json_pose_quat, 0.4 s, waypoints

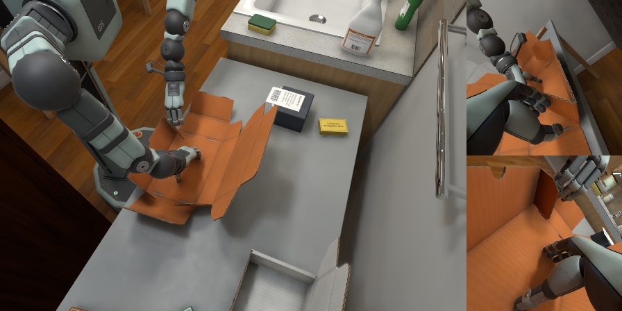R 393 -304 15, 1 0 -100, 26 97 0, 80, tips 13 -7 104, 18 85 105, 4 85 105, -11 85 102. L 338 -162 74, 5 -9 -99, -13 99 -10, 31, tips 12 -17 104, 18 -61 106, 3 -61 105, -11 -62 102. Base. Camera 593 -722 773, -7 53 -84, 99 13 0
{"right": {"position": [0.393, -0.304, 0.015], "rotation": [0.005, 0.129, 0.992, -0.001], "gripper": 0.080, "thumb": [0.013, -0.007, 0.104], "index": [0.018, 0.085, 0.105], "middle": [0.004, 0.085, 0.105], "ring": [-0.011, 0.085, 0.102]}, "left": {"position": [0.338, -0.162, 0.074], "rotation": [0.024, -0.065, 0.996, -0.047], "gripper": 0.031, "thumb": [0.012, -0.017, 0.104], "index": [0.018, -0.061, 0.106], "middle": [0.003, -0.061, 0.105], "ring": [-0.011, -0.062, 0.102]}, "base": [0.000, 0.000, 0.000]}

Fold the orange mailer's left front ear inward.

{"right": {"position": [0.389, -0.309, 0.004], "rotation": [-0.008, 0.130, 0.991, -0.020], "gripper": 0.064, "middle": [0.005, 0.075, 0.108]}, "left": {"position": [0.355, -0.125, 0.061], "rotation": [0.093, -0.078, 0.983, -0.141], "index": [0.018, -0.061, 0.105], "ring": [-0.010, -0.061, 0.103]}}
